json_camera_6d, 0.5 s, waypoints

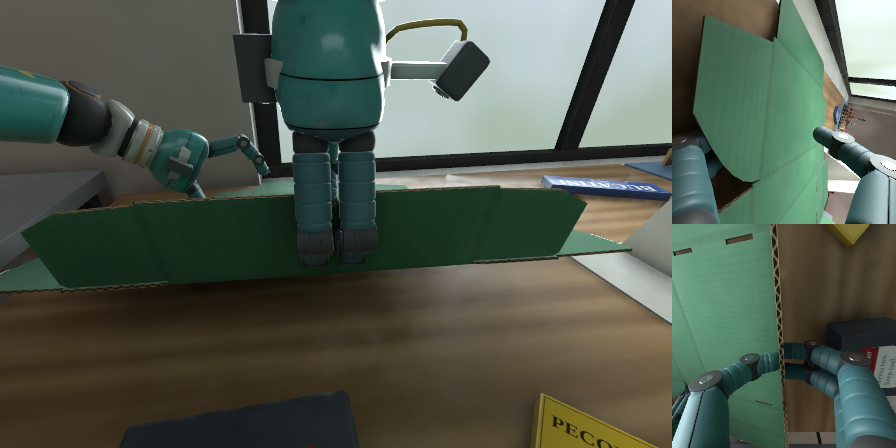R -5 16 226, -1 84 54, 11 53 -84, 0, tips 0 -10 130, 12 4 130, -12 4 130. L -136 -53 503, 73 32 60, 52 -83 -19, 60, tips 0 39 138, 12 -38 138, -12 -38 139. Base. Head -7 29. Camera 246, 0 -87 -49
{"right": {"position": [-0.005, 0.016, 0.226], "rotation": [0.994, -0.051, 0.096, 0.108, 0.534, -0.838], "gripper": 0.000, "thumb": [0.000, -0.010, 0.130], "index": [0.012, 0.004, 0.130], "middle": [-0.012, 0.004, 0.130]}, "left": {"position": [-0.136, -0.053, 0.503], "rotation": [-0.438, -0.445, 0.781, 0.519, -0.835, -0.185], "gripper": 0.060, "thumb": [0.000, 0.039, 0.138], "index": [0.012, -0.038, 0.138], "middle": [-0.012, -0.038, 0.139]}, "base": [0.000, 0.000, 0.000], "head": [-0.125, 0.513]}

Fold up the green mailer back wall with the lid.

{"right": {"position": [-0.005, 0.083, 0.264], "rotation": [0.994, -0.050, 0.096, 0.108, 0.534, -0.839], "gripper": 0.000, "thumb": [0.000, 0.003, 0.120], "index": [0.012, -0.006, 0.124], "middle": [-0.012, -0.004, 0.125]}, "left": {"position": [-0.133, -0.054, 0.504], "rotation": [-0.442, -0.446, 0.778, 0.518, -0.835, -0.184], "gripper": 0.060, "thumb": [0.000, 0.039, 0.137], "index": [0.012, -0.038, 0.138], "middle": [-0.012, -0.038, 0.139]}, "base": [0.000, 0.000, 0.000], "head": [-0.126, 0.512]}
